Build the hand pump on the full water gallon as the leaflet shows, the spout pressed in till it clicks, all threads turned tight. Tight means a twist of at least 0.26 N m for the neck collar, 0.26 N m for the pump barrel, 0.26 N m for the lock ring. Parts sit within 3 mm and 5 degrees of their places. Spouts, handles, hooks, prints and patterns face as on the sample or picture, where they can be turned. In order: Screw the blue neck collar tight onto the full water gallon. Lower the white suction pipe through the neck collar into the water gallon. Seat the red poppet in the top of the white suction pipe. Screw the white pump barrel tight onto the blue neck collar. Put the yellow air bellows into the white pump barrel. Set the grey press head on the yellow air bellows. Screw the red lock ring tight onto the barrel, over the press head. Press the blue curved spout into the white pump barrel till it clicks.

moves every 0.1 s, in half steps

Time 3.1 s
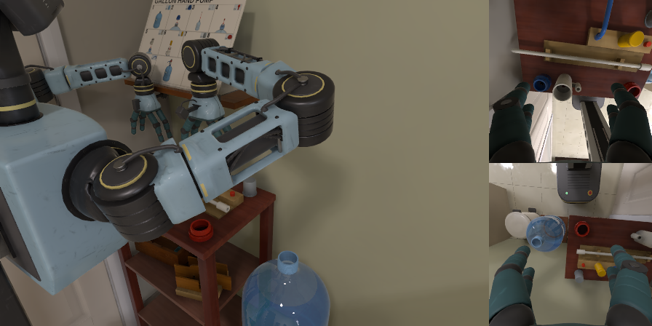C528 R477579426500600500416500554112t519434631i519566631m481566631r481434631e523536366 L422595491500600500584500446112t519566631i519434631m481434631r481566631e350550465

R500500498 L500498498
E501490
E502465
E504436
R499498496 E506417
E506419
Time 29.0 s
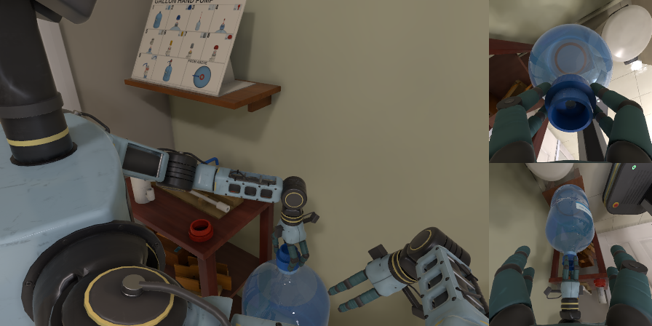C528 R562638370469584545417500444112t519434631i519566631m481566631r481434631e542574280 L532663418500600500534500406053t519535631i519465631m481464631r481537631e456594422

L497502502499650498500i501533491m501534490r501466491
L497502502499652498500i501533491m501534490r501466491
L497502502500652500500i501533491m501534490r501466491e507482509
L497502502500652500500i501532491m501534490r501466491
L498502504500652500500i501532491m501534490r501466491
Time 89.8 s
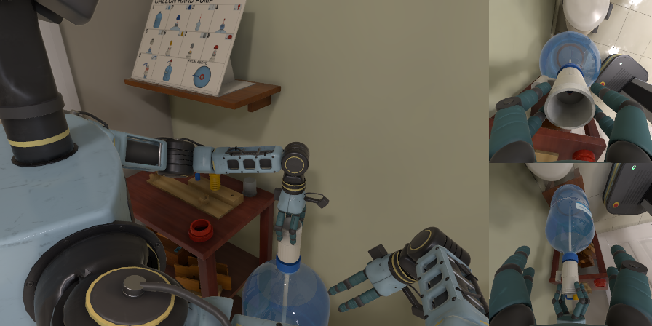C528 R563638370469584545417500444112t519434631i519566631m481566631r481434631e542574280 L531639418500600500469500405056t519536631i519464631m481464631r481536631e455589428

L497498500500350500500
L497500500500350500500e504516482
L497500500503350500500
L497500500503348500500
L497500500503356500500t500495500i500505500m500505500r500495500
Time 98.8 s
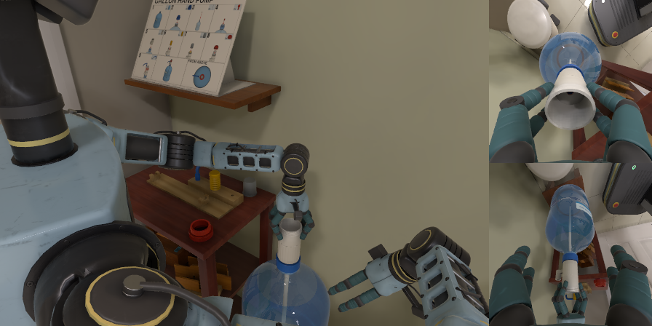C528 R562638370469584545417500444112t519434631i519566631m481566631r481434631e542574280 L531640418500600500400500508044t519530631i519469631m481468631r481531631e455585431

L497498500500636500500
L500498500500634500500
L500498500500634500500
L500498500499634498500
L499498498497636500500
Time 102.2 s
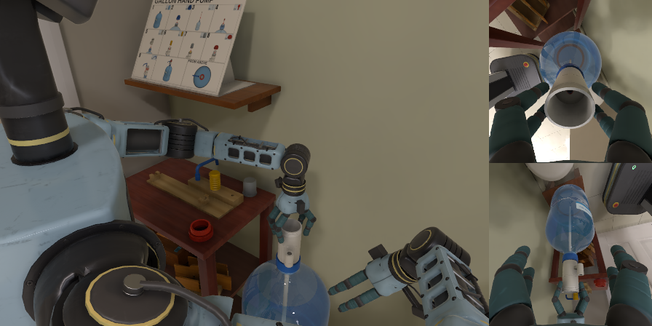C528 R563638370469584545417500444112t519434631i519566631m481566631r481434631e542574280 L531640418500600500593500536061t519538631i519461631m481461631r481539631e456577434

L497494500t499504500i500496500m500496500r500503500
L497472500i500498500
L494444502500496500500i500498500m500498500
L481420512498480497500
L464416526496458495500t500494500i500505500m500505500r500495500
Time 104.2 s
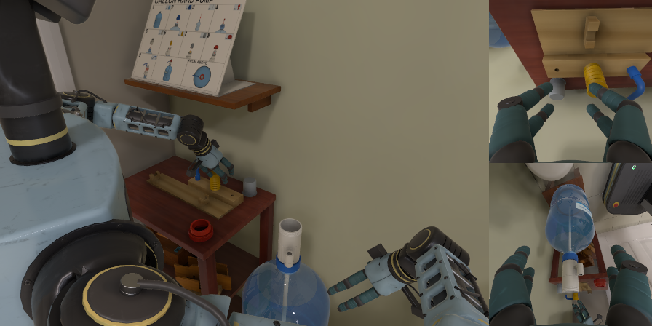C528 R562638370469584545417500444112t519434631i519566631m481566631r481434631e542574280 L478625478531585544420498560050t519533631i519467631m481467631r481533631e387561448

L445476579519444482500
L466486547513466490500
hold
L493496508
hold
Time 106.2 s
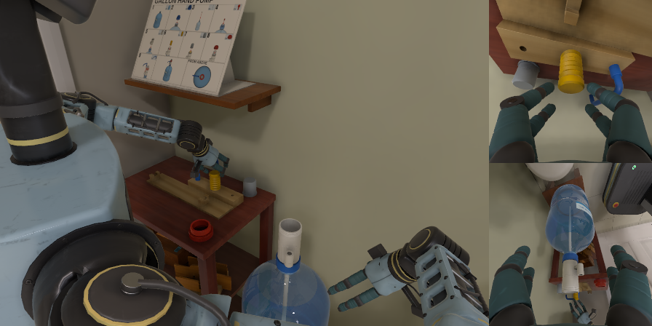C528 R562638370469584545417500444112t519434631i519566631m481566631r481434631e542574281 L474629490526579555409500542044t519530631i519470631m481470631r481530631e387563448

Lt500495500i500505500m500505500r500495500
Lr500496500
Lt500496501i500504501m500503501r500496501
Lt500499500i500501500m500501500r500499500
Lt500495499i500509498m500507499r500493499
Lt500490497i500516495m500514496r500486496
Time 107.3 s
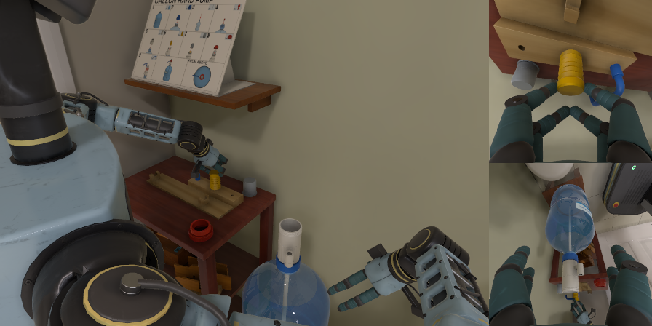C528 R562638370469584545417500444112t519434631i519566631m481566631r481434631e542574280 L475628490526579555409500542033t519525631i519476631m481493626r481506626e388563448

L500466497t500489497i500517495m500498501r500502501
L502456493500502500500t500491498i500515496m500496502r500504502
L514450482503506500500t500493499i500513497m500494502r500506502
L539456452507514499500t500494499i500511497m500494502r500506502
L568470419512522499500m500495502
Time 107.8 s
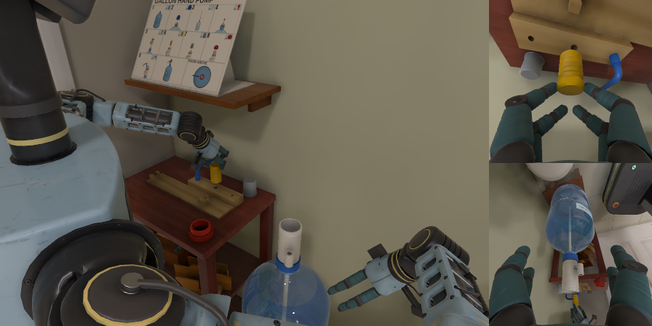C528 R562638370469584545417500444112t519434631i519566631m481566631r481434631e542574281 L477620488527578556411500545034t519525631i519475631m481488628r481512628e387561448

L590484394516528498500m500497501r500503501e555534515
L603490382518532496500t500492498i500512497m500500499r500500499e571544516
L606490379516534495500t500491498i500514496m500502499r500498499
L606490376515534496500i500515496m500503499r500497499
L604488376511534494500t500489497i500517495m500505499r500496499
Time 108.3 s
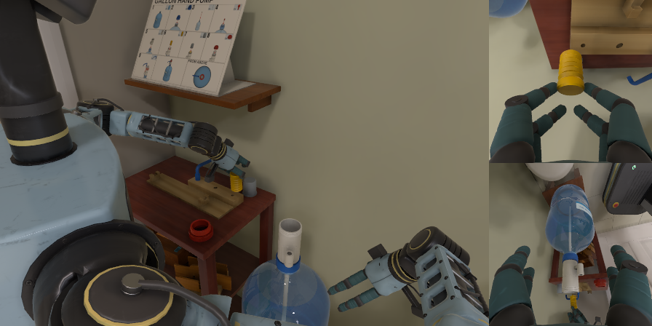C528 R562638370469584545417500444112t519434631i519566631m481566631r481434631e542574281 L496618466541572557422495562033t519525631i519475631m481487628r481512628e399569450

L601486376506536498500m500504499
L599480374500538500500t500490498i500516496m500502500
L598476375494538502500t500491498i500514496m500498500r500501500
L597472374491538505500t500492498i500512497m500496501r500503501
L595468375485538507500t500494498i500511497m500495501r500505501
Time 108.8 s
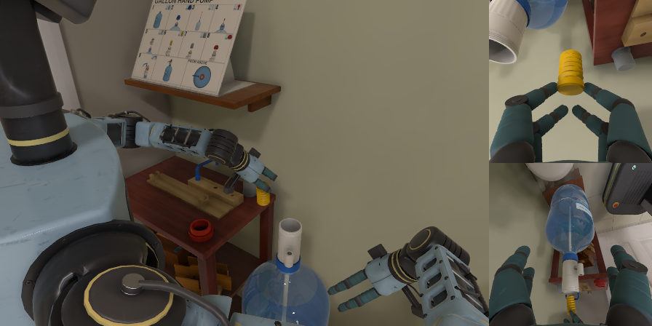C528 R562638370469584545417500444112t519434631i519566631m481566631r481434631e542574280 L517614441553572545439495579033t519525631i519475631m481488628r481511628e419577449

L594466376485538510500t500494499i500510498r500505502e610502478
L586468382483538511500t500493499i500511498r500502501
L565488408487530510500t500490498i500516496m500504499r500496499
L540508441492520506500t500488497i500518494m500506498r500493497
L518516471t500490497i500517495m500505499r500495498
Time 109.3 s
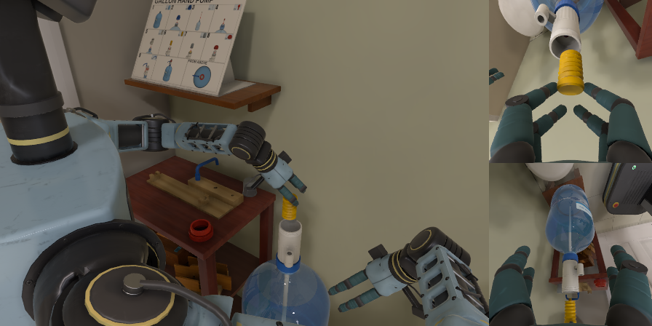C528 R563638370469584545417500444112t519434631i519566631m481566631r481434631e542574280 L533610420556579526459499591033t519525631i519475631m481488628r481511628e437578445

Lt500491498i500514496m500500501r500501500
Lt500493499i500511497m500496502r500505502
Lt500494499i500509498m500494502r500506503
Lt500495499i500508498m500493501r500506502
Lt500496499i500507498m500494501r500505501
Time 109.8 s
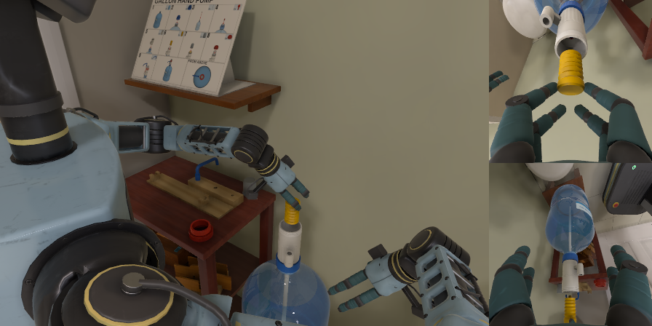C528 R562638370469584545417500444112t519434631i519566631m481566631r481434631e542574280 L534612419556579524460500592034t519525631i519475631m481485629r481515629e438579444

Li500506499r500504501
Lt500493499i500510498m500501500r500499500
L496500501t500490497i500515496m500507498r500493498
Lt500488497i500518495m500510497r500490497
Lt500490497i500516495m500506498r500494498
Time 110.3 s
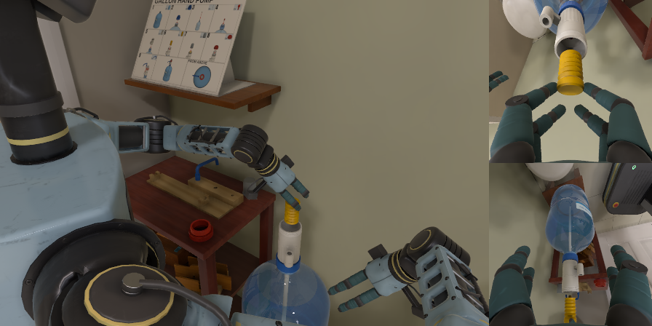C528 R562638370469584545417500444112t519434631i519566631m481566631r481434631e542574280 L534612419556579524460500592033t519524631i519475632m481487628r481512628e438579444

Lt500492498i500514496m500501500r500500499
L498498501t500494498i500511497m500495501r500505501
Lt500496499i500509498m500493502r500507502
Lt500496499i500507498m500493502r500507502
L497508500t500494499i500511497m500499501r500501501
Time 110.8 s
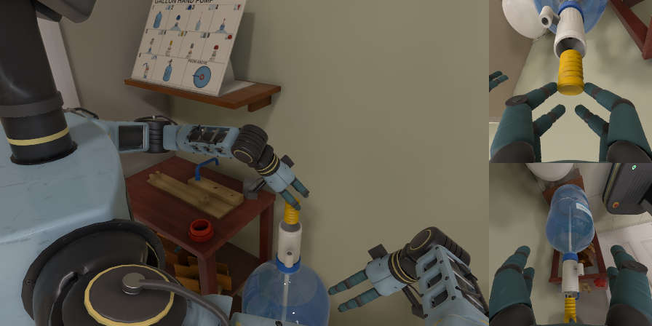C528 R562638370469584545417500444112t519434631i519566631m481566631r481434631e542574280 L534612419556579524460500592034t519525631i519475632m481484629r481516629e437579444

L496524498t500490497i500516495m500506498r500494498
L496542498499500498500t500487496i500520493m500510496r500490496
L497552500t500488497i500519494m500508497r500492497
L497554500i500518495m500503499r500497499
L497552500t500490498i500516495m500499501r500501501
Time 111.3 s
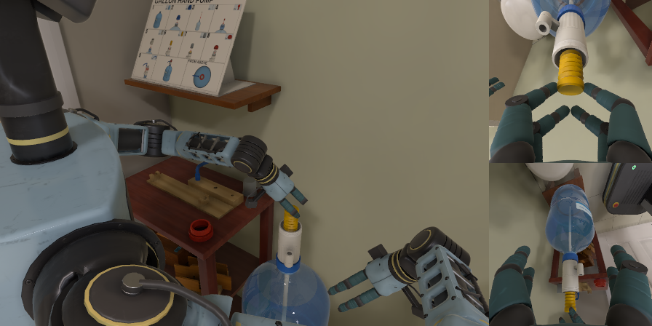C528 R562638370469584545417500444112t519434631i519566631m481566631r481434631e542574280 L534619419557579524460500592033t519525631i519475631m481491626r481508626e436582444

L496542498t500492498i500514496m500496502r500504502
Lt500493499i500512497m500495502r500505502
Lt500494499i500511497m500495502r500505502
L499502498i500510497m500495501r500505501
Li500509498
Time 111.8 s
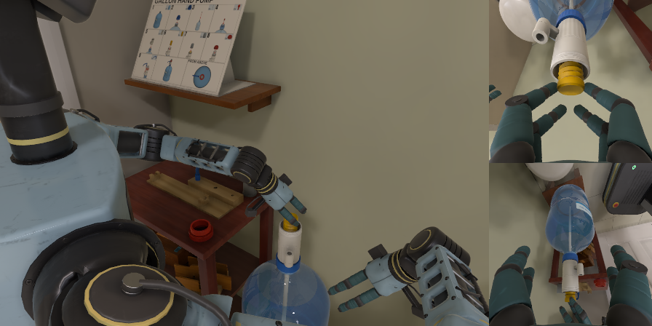C528 R562638370469584545417500444112t519434631i519566631m481566631r481434631e542574280 L533625419557579524460501592034t519525631i519475631m481486629r481514629e435584443

hold
L497500500t500491498i500514496m500503499r500497499
L497504500t500489497i500517495m500506498r500494498
L497508500m500506498r500494498
L499510498t500490497i500516495
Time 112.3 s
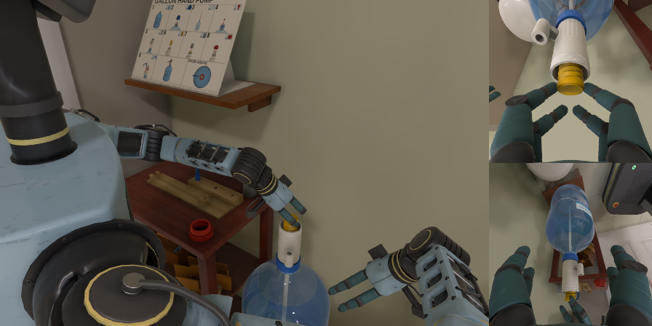C528 R562638370469584545417500444112t519434631i519566631m481566631r481434631e542574280 L533626419557579524460501592033t519525631i519475631m481489627r481510627e435584443

L499510498t500491498i500515496m500500501r500500501
L499510498t500493498i500513496m500497501r500503501
L497512500t500494499i500512497m500496502r500504502
L497512500i500510497m500495501r500505501
L497510500t500494499
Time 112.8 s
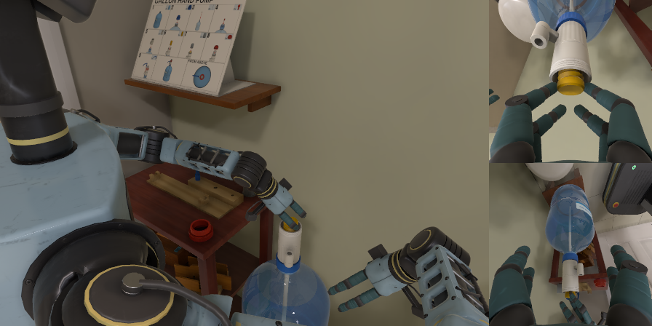C528 R562638370469584545417500444112t519434631i519566631m481566631r481434631e542574280 L534628419557579524460501592034t519525631i519475631m481485629r481514629e435585443

L497506500
Lt500492498i500513496m500502499r500498499
Lt500490497i500516495m500506498r500494498
Lt500489497i500518495m500507498r500493498
hold
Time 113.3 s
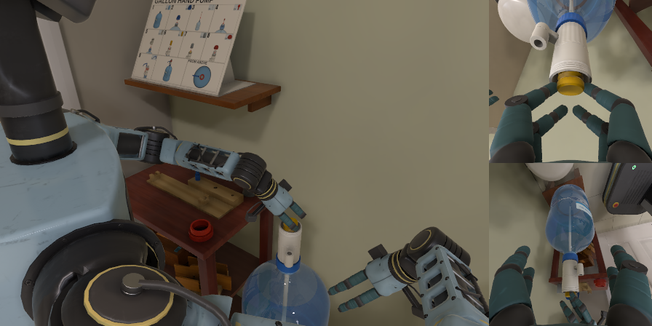C528 R562638370469584545417500444112t519434631i519566631m481566631r481434631e542574280 L533629419557579524460501592033t518525631i519475631m481489627r481510627e435585442

Li500517495m500502499r500498499
Lt500495499i500509498m500499500r500501500
Lt501500500i500500499
Lt500502500i500498500m500496501r500504501
Lt500505500i500496500m500494501r500506501
Lt500510500i500491500m500485502r500516502
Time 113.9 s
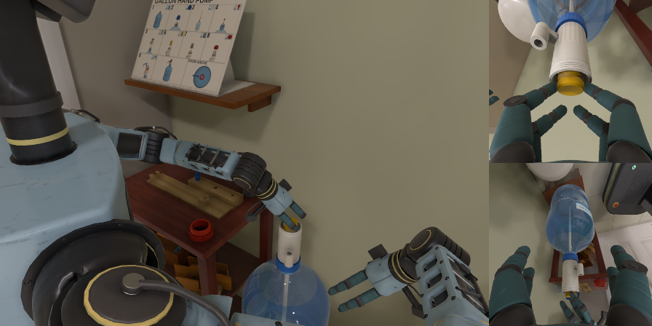C528 R562638370469584545417500444112t519434631i519566631m481566631r481434631e542574280 L534629419557579524460501592035t518526631i519475630m481486628r481514628e435585443

Lt500511501i500489501m500484503r500517503
L498502501t500512500i500488500m500486502r500514502
L498500501500500500500t500503500i500498500m500491502r500509502
L492488496t500497500i500502500r500505501
L476468488i500504500m500497501r500503501
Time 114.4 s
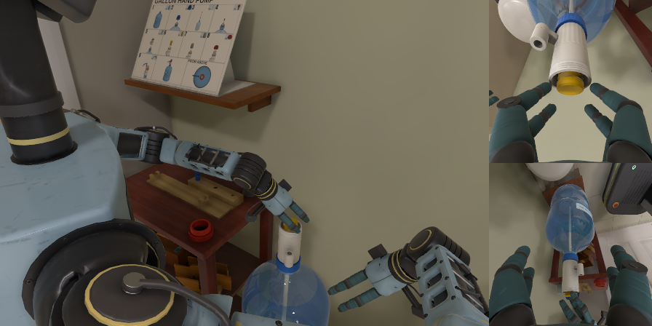C528 R563638370469584545417500444112t519434631i519566631m481566631r481434631e542574280 L533628419557579524460501592052t518534631i519466631m481470631r481530631e435585443

L459450499500498500500t500502500i500497500m500493500r500507500
L443442522502492499500m500493500
L438450561502484499500
L441468600502476496500r500503500
L444488630502472496500
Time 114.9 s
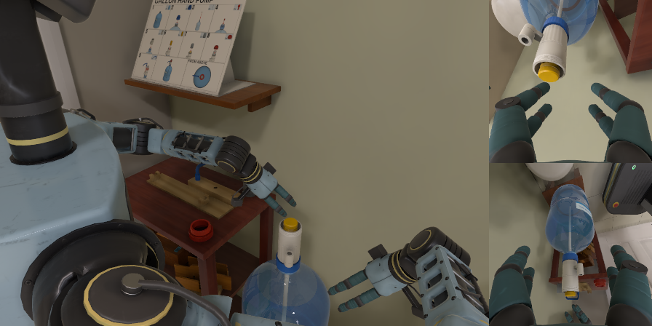C528 R562638370469584545417500444112t519434631i519566631m481566631r481434631e542574280 L523620428555578529453501588058t518537631i519463631m481463631r481537631e426581447

L448500645503468495500
L448510647503468495500
L445516647505466496500
L444524646505466496500e443474509
L442532644505466496500
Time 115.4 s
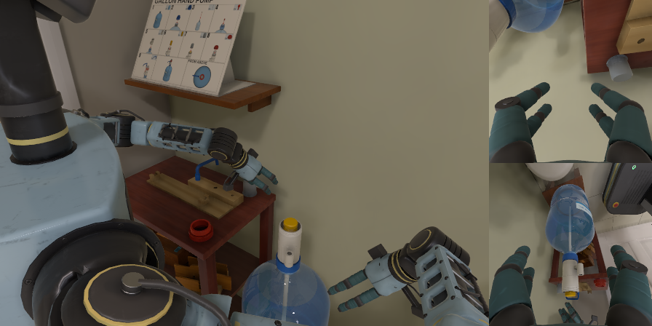C528 R562638370469584545417500444112t519434631i519566631m481566631r481434631e542574280 L512623458550576542434501575058t518537631i519463631m481463631r481537631e411576450

L442538640506466495500
L442542634505468496500
L447540620506470498500
L457532597504476499500
L469522565504482499500
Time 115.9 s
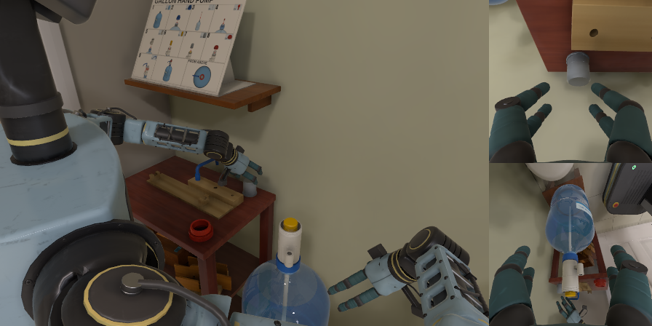C528 R562638370469584545417500444112t519434631i519566631m481566631r481434631e542574280 L502630483541574554420500561058t518537631i519463631m481463631r481537631e405574450

L483510534
L491504512
L497500502
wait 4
L500498497
L502496496
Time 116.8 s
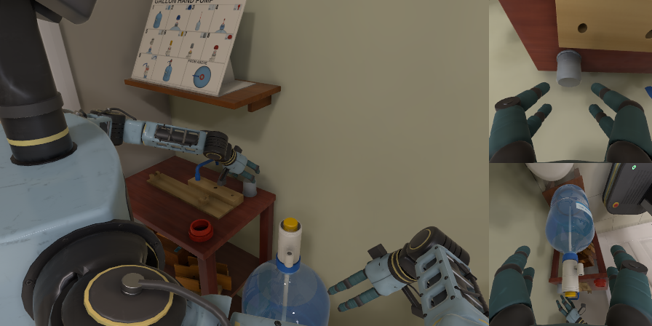C528 R562638370469584545417500444112t519434631i519566631m481566631r481434631e542574280 L501632486540573556419500558058t518537631i519463631m481463631r481537631e404574450

hold
hold
hold
hold
L509516508
L519534521
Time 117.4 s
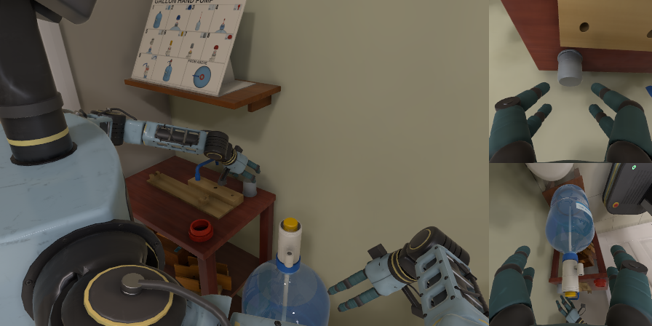C528 R562638370469584545417500444112t519434631i519566631m481566631r481434631e542574280 L501631486540573556419500558058t518537631i519463631m481463631r481537631e405575450

L525546529
L525546532t500494500i500506500m500506500r500494500
L516532523t500499500i500502500m500502500r500498500
Lt500494499i500509499m500509499r500491499
Lt500495500i500505500m500505500r500495500
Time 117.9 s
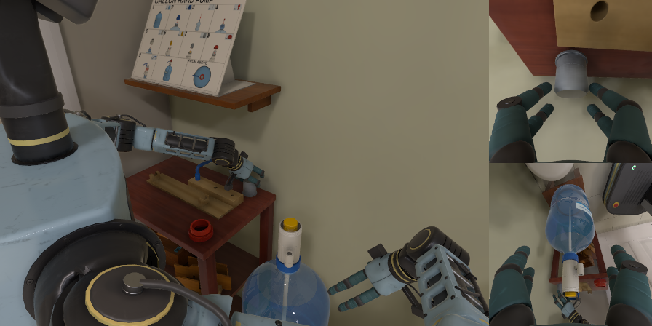C528 R562638370469584545417500444112t519434631i519566631m481566631r481434631e542574280 L506640492540573556419500558051t518534631i519466631m481467631r481533631e411579449

Li500505500m500505500r500495500
Lt500496500i500500501m500505500r500496500
Li500505500r500496500
Lt500493498i500514497m500511497r500489497
Lt500489497i500522494m500517495r500482495
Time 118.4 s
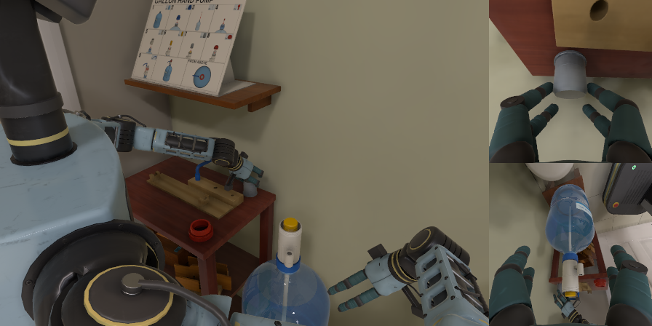C528 R562638370469584545417500444112t519434631i519566631m481566631r481434631e542574280 L506640492540573556419500558043t518529631i519470631m481475630r481525630e411579449

Lt500488497m500516495
L499494498t500485497i500523494m500513497r500488497
L499472496i500522494m500506499
L505446486500504500500t500487497i500520495m500501500r500499500
L519430452500516500500t500490498i500516496m500495502r500505502
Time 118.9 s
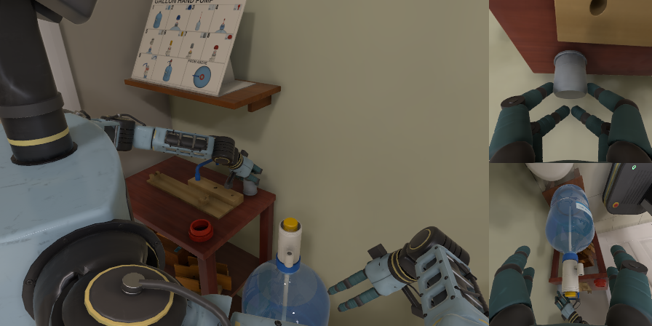C528 R562638370469584545417500444112t519434631i519566631m481566631r481434631e542574280 L506637491540573556419500558041t518528631i519471631m481492626r481509626e410578449

L535426414500528500500t500493499i500513498m500491503r500509503
L549430381498538501500t500494499i500510498m500490503r500510503
L556434364498544501500t500495500i500509499m500492503r500508503
L559438355498546501500t500494499i500510498m500496501r500504501e525492503
L561440354498548501500t500491498i500515497m500503499r500497499e535492503
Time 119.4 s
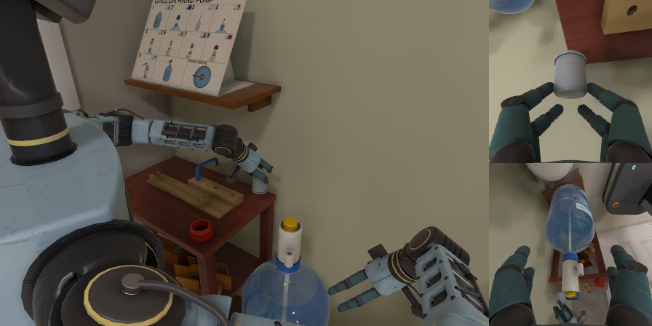C528 R562638370469584545417500444112t519434631i519566631m481566631r481434631e542574280 L515623470551573545435500576043t518529631i519470631m481481630r481519630e411575450

L558446350498550501500t500490498i500516496m500505498r500495498
L556450347498554501500
L553458344499556498500m500502499
L550464344500558497500t500492498i500514497m500499500r500500501
L548470343500560497500
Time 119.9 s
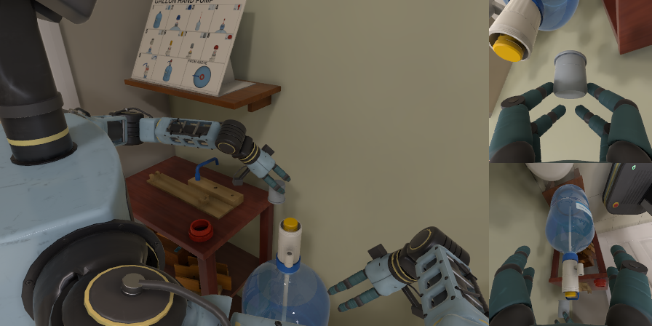C528 R562638370469584545417500444112t519434631i519566631m481566631r481434631e542574280 L527614440563574524466500594042t518529631i519470631m481485628r481515628e419575450

L545476350500558497500t500493499i500513498m500498501r500502501
L534496384499546498500m500498501
L521514426499530498500
L507522464i500512497r500501500
L500514484499506498500r500501500
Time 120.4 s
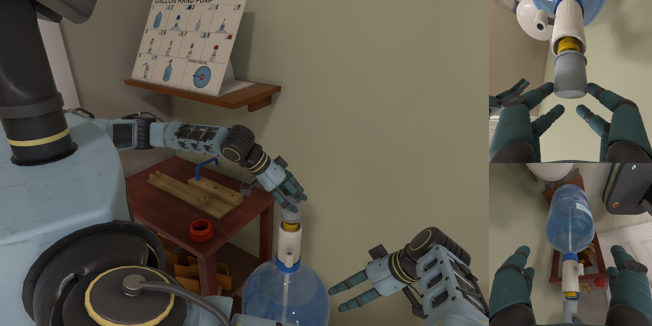C528 R563638370469584545417500444112t519434631i519566631m481566631r481434631e542574280 L534613418568573505493500600042t518529631i519471631m481483629r481517629e427578448

Lm500499500r500501500
hold
Lt500492499i500513498m500501500r500499500
Lt500491498i500514497m500502499r500498499
Lm500503499
Lm500501500
L497500502r500501500
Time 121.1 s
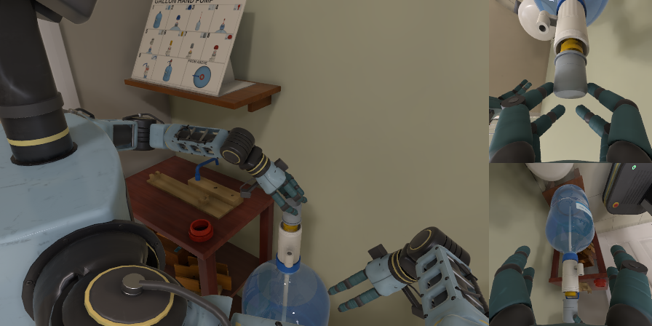C528 R562638370469584545417500444112t519434631i519566631m481566631r481434631e542574280 L534614418569573504494500600042t518529631i519471631m481485628r481516628e427578448

hold
Lt500492499i500513497m500499500
Lt500493499i500512497
Lm500498500r500501501
hold
Lt500492498i500513497m500501500r500499500
L498502497
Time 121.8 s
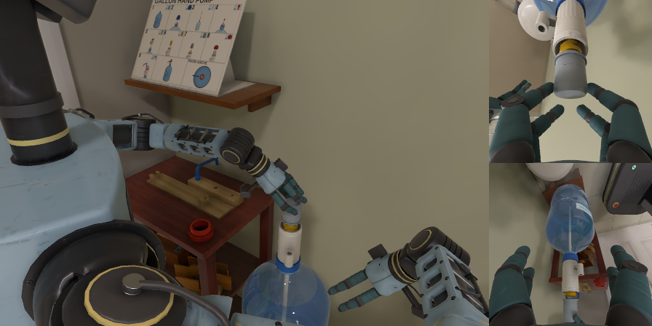C528 R562638370469584545417500444112t519434631i519566631m481566631r481434631e542574280 L533614418569573504494500600042t518529631i519471631m481483629r481517629e426578448

L498506497506500501500t500491498i500514496r500498499
L498510494508500501500i500515497
L498512494511500501500m500501500
L498514494510500500500
L496514495510500500500
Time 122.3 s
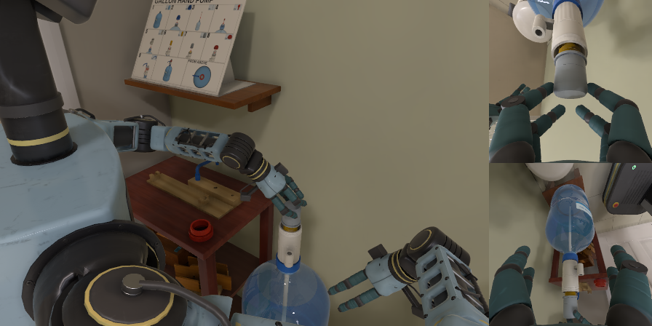C528 R562638370469584545417500444112t519434631i519566631m481566631r481434631e542574280 L533617417568573508494494600042t518529631i519471631m481485629r481516628e427579448

L496514495510500500500
L496514495511500501500i500514497m500499500r500501501
L498512494511500501500
L498508491t500492499i500513497
L499506488503500500500m500499500
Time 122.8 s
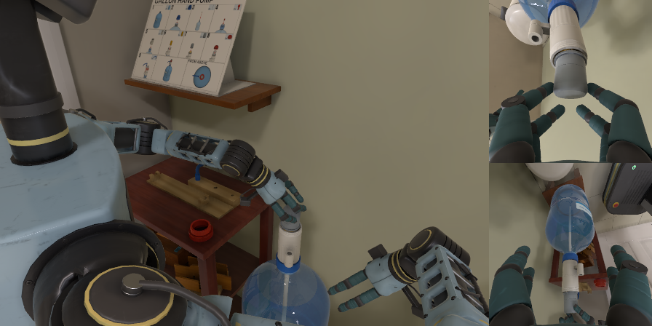C528 R562638370469584545417500444112t519434631i519566631m481566631r481434631e542574280 L533619416568572513495488599042t518529631i519471631m481484629r481517629e429580447

L498504494494500499500
L497504502486500498500i500512497m500499500
L497506510482500499500
L497506512479500499500t500492499r500501500
L497506510
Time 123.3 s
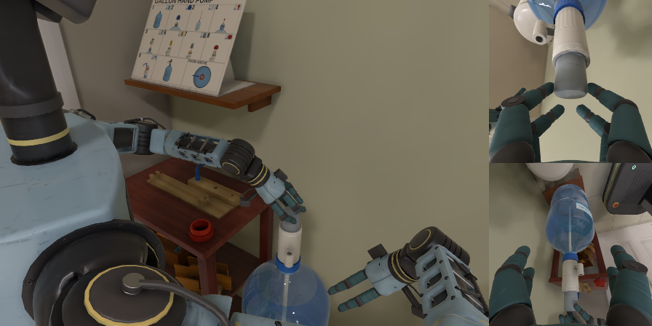C528 R562638370469584545417500444112t519434631i519566631m481566631r481434631e542574280 L533620417568573506495497600042t518529631i519471631m481483629r481517629e427581447

L498506507
L498506501
L500506500
L499504498
hold
hold
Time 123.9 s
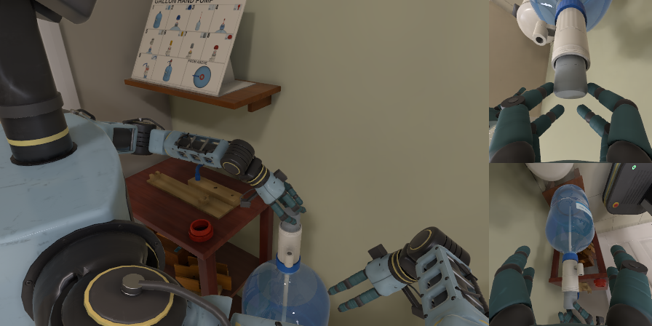C528 R562638370469584545417500444112t519434631i519566631m481566631r481434631e542574280 L533622418568573504494500600042t518529631i519471631m481483629r481518629e426581447

Lt500496499i500506499
Lt500499500i500501500
Lt500502500i500498500m500498500r500502500
Lt500504500i500496500m500496500r500504500
Lt500509500i500492500m500486501r500514501
Lt500507500i500492500m500485502r500515502
Lt500502500i500498500m500487502r500513501
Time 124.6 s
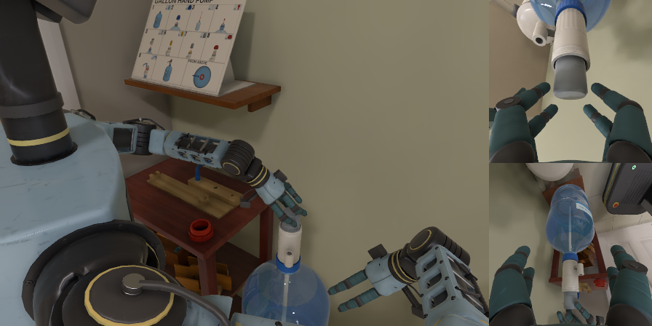C528 R562638370469584545417500444112t519434631i519566631m481566631r481434631e542574280 L533622418568573504494500600059t518538631i519462631m481470630r481530631e426581447

Lm500492501
L489490499t500508500i500492500m500486501r500513500
L470470498t500510500i500490500m500486500r500513500
L443458502498494504500e462470517
L409460510495482514500
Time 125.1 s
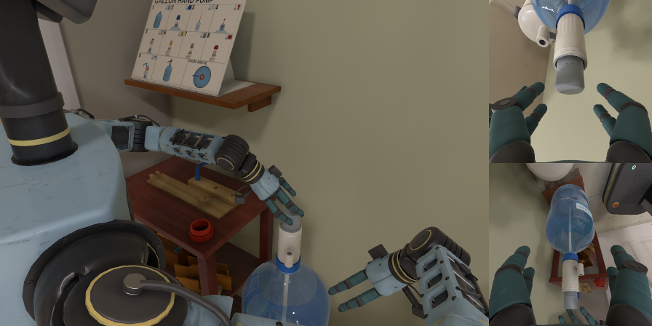C528 R563638370469584545417500444112t519434631i519566631m481566631r481434631e542574280 L528618418568574505493500600075t518546631i519454631m481454631r481545631e423579448

L383482523491468525500
L369516537486454534500m500499500
L362544544482442542500
L360562548477434546500
L356566547474430548500
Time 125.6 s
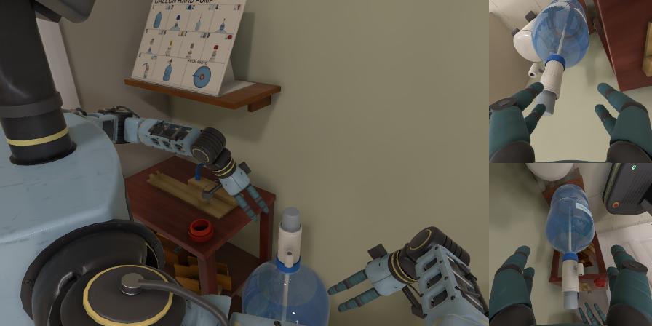C528 R562638370469584545417500444112t519434631i519566631m481566631r481434631e542574280 L502623426545588515459505591077t518547631i519453631m481453631r481546631e410574451

L356568544470428549500
L356568537469426547500
L356570534466424547500
L367564528468428543500
L389552521471438535500
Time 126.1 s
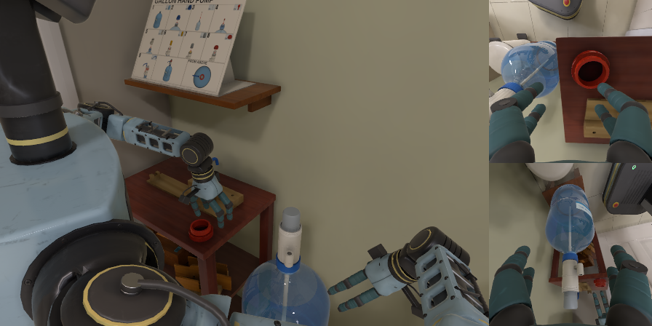C528 R562638370469584545417500444112t519434631i519566631m481566631r481434631e542574280 L474637433510599507420504560077t518547631i519453631m481453631r481546631e397570450

L420536514478456524500
L452520507487474515500
hold
hold
hold
